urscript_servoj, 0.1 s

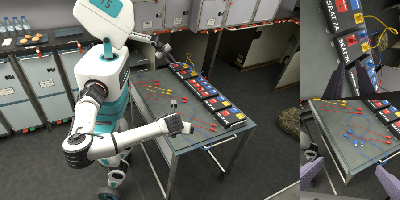R joints 127 72 -123 107 -46 67 120, 429 -228 1068, 6 63 -78, 99 -10 0, 128. L joints 82 113 -89 122 66 -51 -50, 400 560 988, 59 22 -78, 73 27 63, 26. Torso joints 384. Base. Camera 387 -817 1728, -10 76 -64, 99 14 1
servoj([2.2246, 1.2492, -2.1526, 1.8608, -0.7990, 1.1702, 2.1009]) # right
rq_move(0) # right
servoj([1.4361, 1.9671, -1.5450, 2.1360, 1.1459, -0.8885, -0.8729]) # left
rq_move(204) # left
set_torso([0.384])
set_base([0.000, 0.000, 0.0000])

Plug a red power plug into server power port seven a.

servoj([2.2237, 1.2494, -2.1532, 1.8609, -0.7997, 1.1690, 2.1002]) # right
servoj([1.5037, 2.0408, -1.5634, 2.1758, 1.2555, -0.9609, -0.6525]) # left
set_base([0.000, 0.000, -0.0002])
